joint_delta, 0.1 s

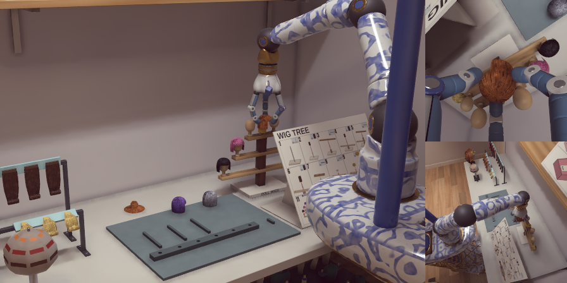R joints 37 40 49 88 -34 65 -3, 572 -45 279, 3 -3 -100, 92 38 2, 41, tips 0 -27 146, 25 14 146, -25 14 146. Torso joints 589. Base. Camera -735 1090 747, 78 -55 -30, -58 -82 1

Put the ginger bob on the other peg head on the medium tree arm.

R510496470475512515538485t500504499i495496498m506497499 B500500500
